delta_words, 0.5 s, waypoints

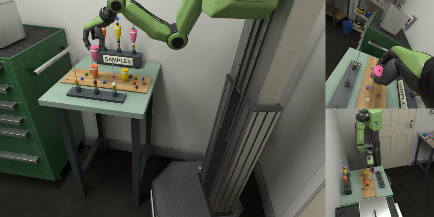R -272 357 908, -3 100 -6, -94 -1 34, 31, tips 15 23 124, 24 69 125, 7 69 125, -10 40 61. Base. Camera 548, 4 59 81, 100 -7 0

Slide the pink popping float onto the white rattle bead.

R right 82 up 65 near 54 ccw 10 close 15t502505500i500498500m500498499r500501499 B500500500
